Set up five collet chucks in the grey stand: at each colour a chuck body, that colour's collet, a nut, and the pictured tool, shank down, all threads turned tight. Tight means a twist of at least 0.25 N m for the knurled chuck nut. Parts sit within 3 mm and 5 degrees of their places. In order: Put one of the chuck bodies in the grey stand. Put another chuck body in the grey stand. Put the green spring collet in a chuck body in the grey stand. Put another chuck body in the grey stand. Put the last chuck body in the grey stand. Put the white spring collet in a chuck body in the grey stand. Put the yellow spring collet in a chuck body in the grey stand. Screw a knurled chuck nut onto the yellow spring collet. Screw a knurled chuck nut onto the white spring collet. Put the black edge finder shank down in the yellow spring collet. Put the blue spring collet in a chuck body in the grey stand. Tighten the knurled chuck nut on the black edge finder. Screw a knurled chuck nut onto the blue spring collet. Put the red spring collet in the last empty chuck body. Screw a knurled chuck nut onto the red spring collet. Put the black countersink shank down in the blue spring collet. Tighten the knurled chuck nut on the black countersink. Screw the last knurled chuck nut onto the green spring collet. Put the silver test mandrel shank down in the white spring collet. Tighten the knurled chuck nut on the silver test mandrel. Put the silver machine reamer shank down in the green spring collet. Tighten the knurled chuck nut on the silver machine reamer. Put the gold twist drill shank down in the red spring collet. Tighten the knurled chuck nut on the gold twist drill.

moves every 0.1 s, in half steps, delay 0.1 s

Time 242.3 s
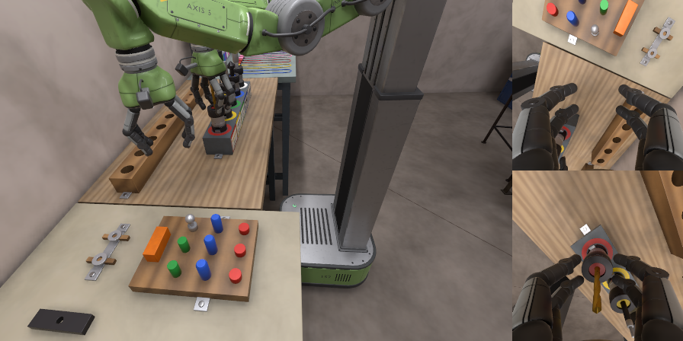C539 R467576418500600500422500563046t519469647i518531647m482531647r482470647e523519472 L451568360500600501404500472060t518538646i518462647m482462647r482538646e519524392

R504502502498496500500t500506500i500495500
Rt500506500i500495500m500494500r500506500
Ri500495500m500499500r500501500
Rt500504499i500496499m500494498r500506498
Rt500507497i500491497m500489496r500511496
R500498502500502500500t500509496i500488496m500486495r500514495
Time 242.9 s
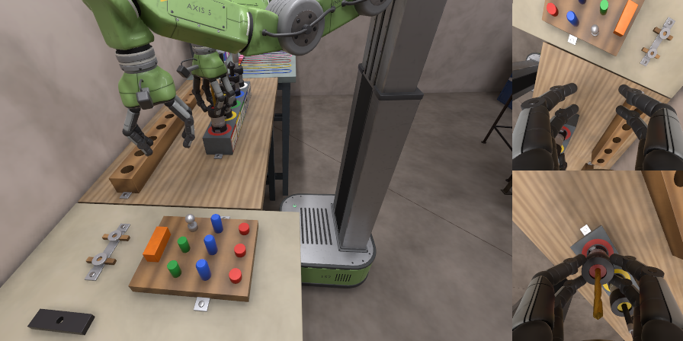C539 R467577418500600500421500562034t519476647i518526647m482526647r482475647e523520472 L451568360500600501404500472060t518538646i518462647m482462647r482538646e519524392

R500498502500516500500t500514495i500481493m500479493r500520493
R502498502500534500500t500517493i500476491m500474490r500525490
R502498502500566500500t499520492i500473489m500471488r500529488
R502498502500594500500t499521492i500472488m500470487r500531487
R502498502500608500500t499518493i500475490m500474489r500527489
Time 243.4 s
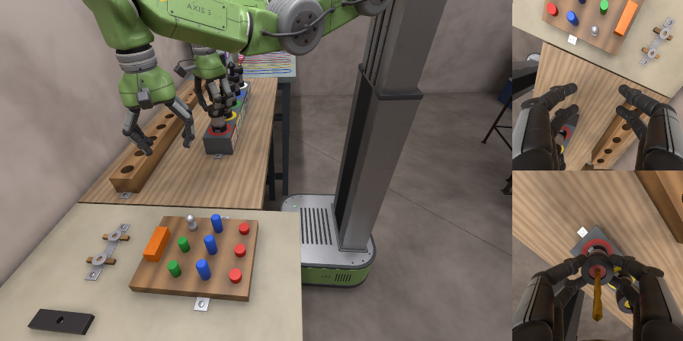C539 R467578418500600500439500580030t519477646i518524646m482523646r482477646e523521472 L451568360500600501404500472060t518538646i518462647m482462647r482538646e519524392

R502498502500610500500t499520492i500472488m500470487r500530487
R502498502500612500500t499523491i500469486m500467485r500533485
R502498502500612500500t499524490i500467485m500466484r500535484
R502498502500610500500
R502498502500610500500r500534484
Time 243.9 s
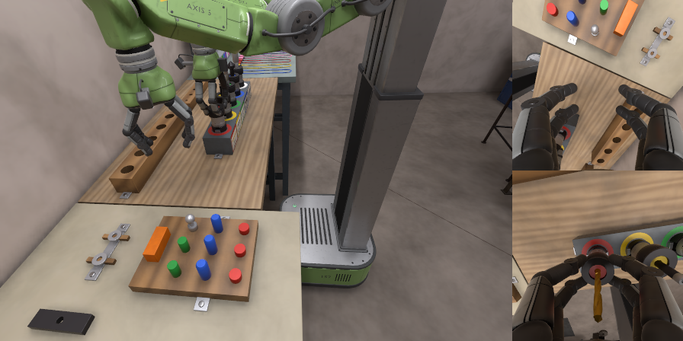C539 R467578418500600500533500594030t519478646i518523646m482523646r482477646e522525471 L451568360500600501404500472060t518538646i518462647m482462647r482538646e519524392

R502498504500610500500m500465484
R502498504500612500500
R502498502500612500500
R502496502500610500500
R502496502500610500500
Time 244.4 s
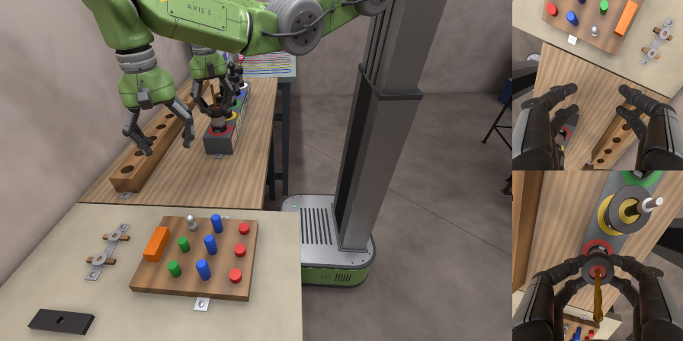C539 R467578418500600500597500523030t519478646i518523646m482523646r482477646e522529471 L451568360500600501404500472060t518538646i518462647m482462647r482538646e519524392

R502496502500612500500
R502496502500610500500
R502496502500606500500
R502496502500592500500t500521492i500471488m500468486r500530487
R502496502500572500500t500524490i500468485m500465483r500533484
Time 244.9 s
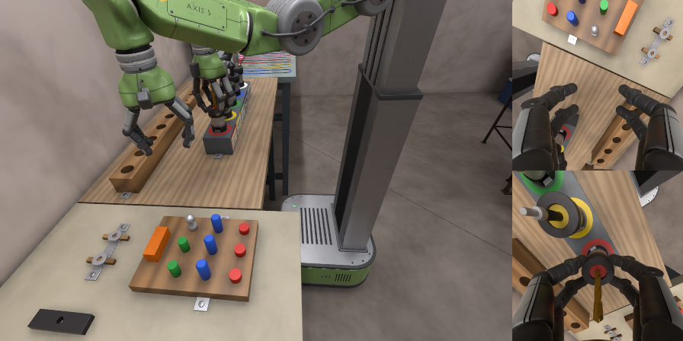C539 R467578418500600500574500433030t518478646i518523646m482524646r482478646e522533471 L451568360500600501404500472060t518538646i518462647m482462647r482538646e519524392

R502498502500484500500
Ri500467485
Rt499523490m500466484
hold
hold
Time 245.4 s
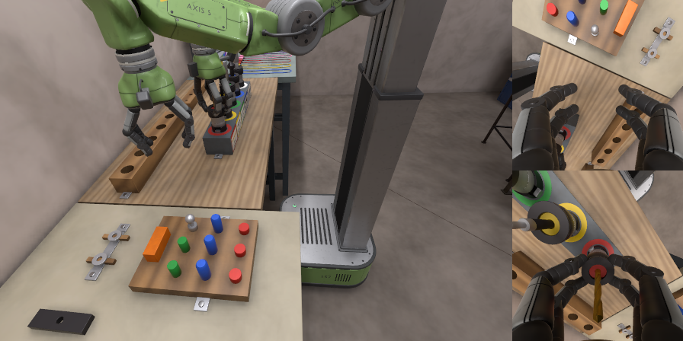C539 R467578418500600500569500427029t519478646i518524646m482523646r482478646e521533470 L451568360500600501404500472060t518538646i518462647m482462647r482538646e519524392

R504496502500516500500
R504496502500532502500
R504496502500546502500t499520492i500470488m500469487r500530487
R504496502498554500500t499516495i500477492m500475491r500524491
R504496502498556500500t499518493i500473489m500472488r500527489
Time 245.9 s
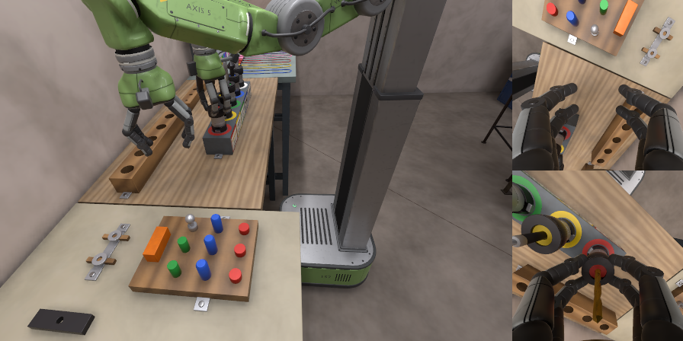C539 R467578418499600500549501413030t519478646i518523646m482523646r482478646e522534470 L451568360500600501404500472060t518538646i518462647m482462647r482538646e519524392

R502496502500558500500t499521491i500470487m500468486r500530486
R502496502500558500500t499524490i500467485m500465483r500534484
R502496502500556500500
R502498502500488500500
R502498502500468500500r500533484
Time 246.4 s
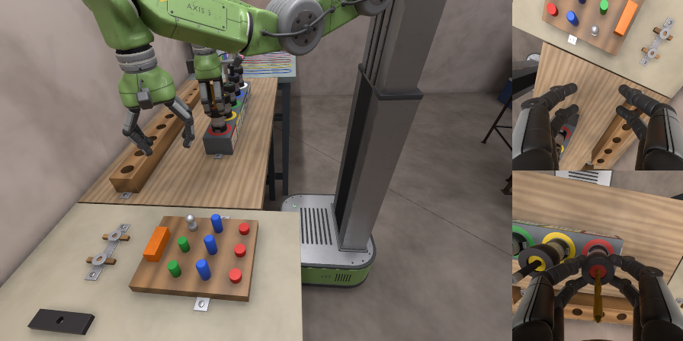C539 R467578418500600500506500400030t518478646i518523646m482523646r482478646e521535470 L451568360500600501404500472060t518538646i518462647m482462647r482538646e519524392

hold
hold
hold
R502498502500498500500t499517494i500476491m500475490r500525490
R502498502498496500500t500505498i500493498m500492498r500508498
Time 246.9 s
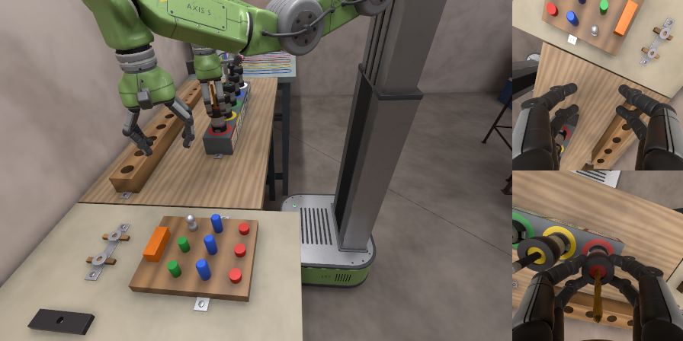C539 R467578418500600500521500402030t519478646i518523646m482523646r482478646e521535470 L451568360500600501404500472060t518538646i518462647m482462647r482538646e519524392

R504496502t500499500i500501500m500501500r500499500
R504490502t500499500i500501500m500501500r500499500
R504472502t500498500i500501500m500501500r500499500
R502450502t500498500i500501500m500501500r500499500
R502430502t500494500i500505500m500505500r500495500
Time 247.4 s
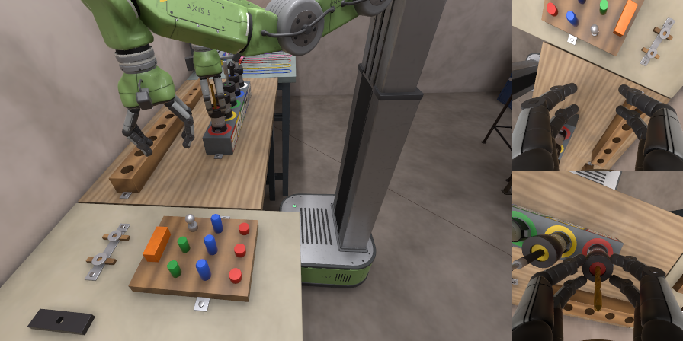C539 R467574418500600499522499403035t519475646i518526646m482526646r482475647e521534470 L451568360500600501404500472060t518538646i518462647m482462647r482538646e519524392

R502422506t499495500
R499428514t499496500
R494446528r500498500
R489466547t500499500
R485484563t500497500i500503500m500503500r500497500
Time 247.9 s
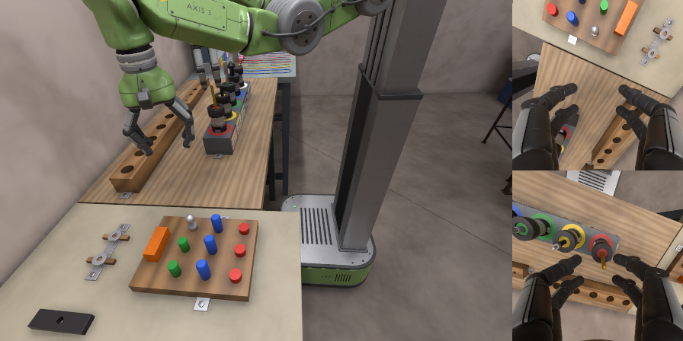C539 R466557422500600499523499403045t518470646i518531646m482530647r482470647e520524470 L451568360500600501404500472060t518538646i518462647m482462647r482538646e519524392

R480498583t500492500i500507500m500508500r500492500
R477506597t500493500m500507500
R480510605
R484510609
R486510611
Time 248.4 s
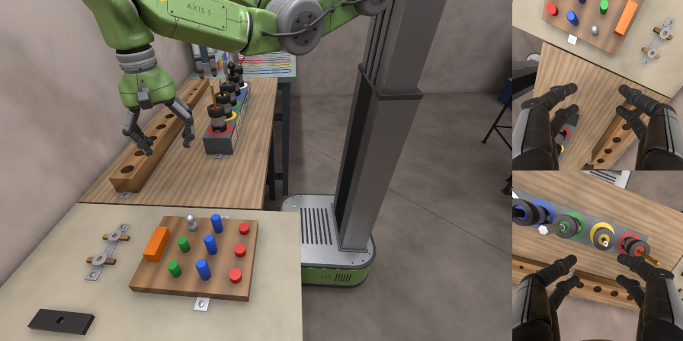C539 R460558445500600499523499403059t518462646i518537646m482537647r482463647e522523481 L451568360500600501404500472060t518538646i518462647m482462647r482538646e519524392

R490510611
R492512611
R494510610
R496510610
R500510610
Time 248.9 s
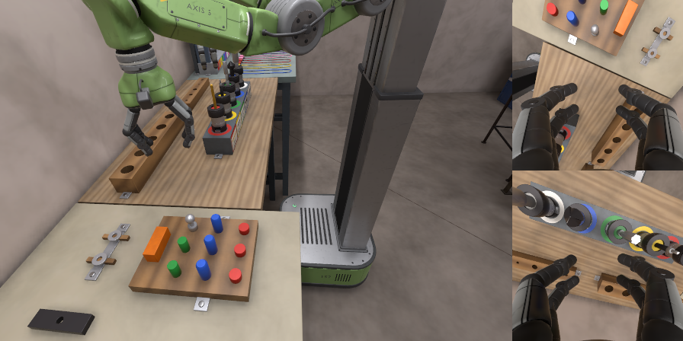C539 R457561474500600499523499403059t518462646i518537646m482538647r482462647e526525493 L451568360500600501404500472060t518538646i518462647m482462647r482538646e519524391

R500510610
R500512610
R500510610
R502510610
R502510610
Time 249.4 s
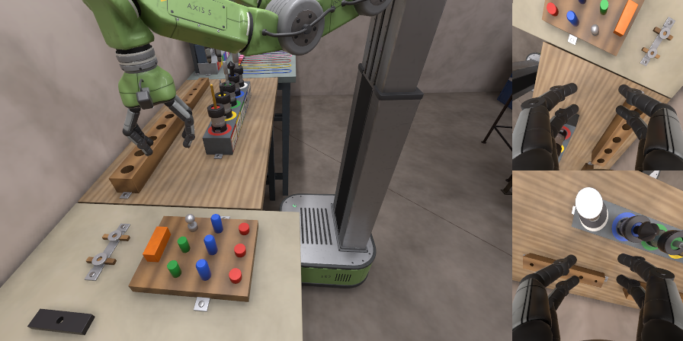C539 R457564502500600499523499403059t518462646i518537646m482538647r482462647e530527502 L451568360500600501404500472060t518538646i518462647m482462647r482538646e519524391

R502510610
R500510610
R500510608
R498508602
R497508592
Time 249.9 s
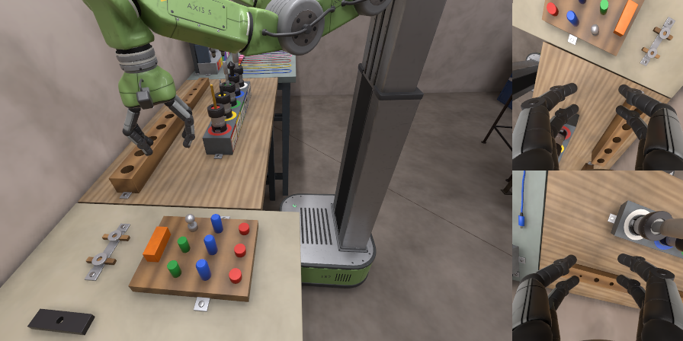C539 R456567531500600499523499403059t518462646i518537646m482538647r482462647e528527510 L451568360500600501404500472060t518538646i518462647m482462647r482538646e519524391

R498506572
R499504548
R499500524
hold
R502498500
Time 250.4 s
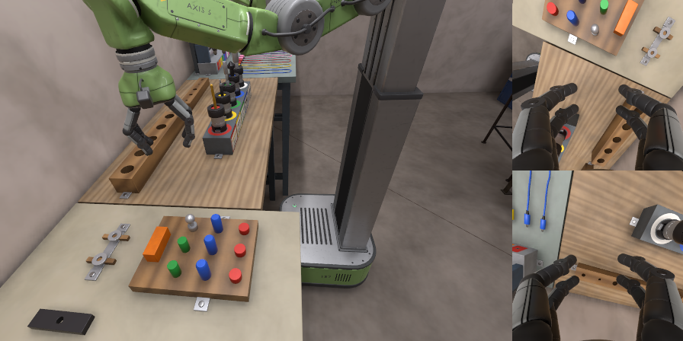C539 R455568545500600499523499403059t518462646i518537646m482538647r482462647e524526516 L451567360500600500404500472060t518538646i518462647m482462647r482538646e519524392

Re512458493
Re512458495
Re512454493
Re512456495
R502498498
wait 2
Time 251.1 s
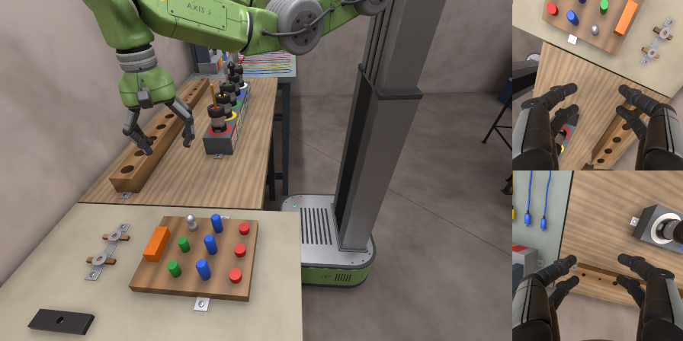C539 R455568545500600499523499403059t518462646i518537646m482538647r482462647e524526516 L451567360500600500404500472060t518538646i518462647m482462647r482538646e519524392

hold
hold
hold
hold
hold
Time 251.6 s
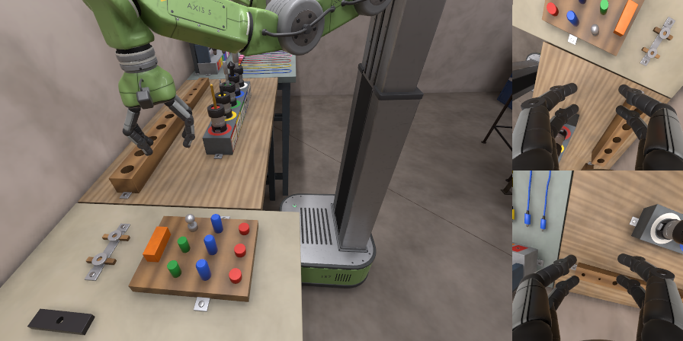C539 R455568545500600499523499403059t518462646i518537646m482538647r482462647e524526516 L451568360500600501404500472060t518538646i518462647m482462647r482538646e519524392

hold
hold
hold
hold
hold
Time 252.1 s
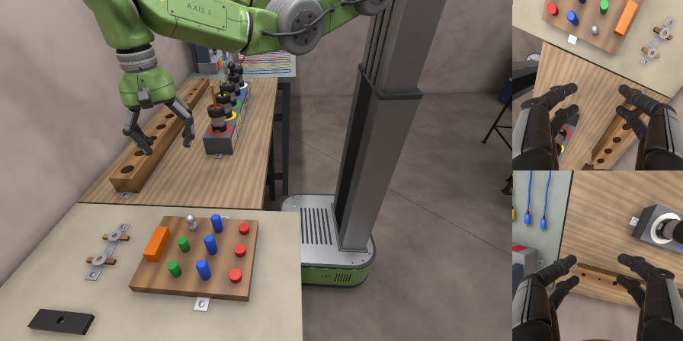C539 R455568545500600499523499403059t518462646i518537646m482538647r482462647e524526516 L451567360500600501404500472060t518538646i518462647m482462647r482538646e519524392

done
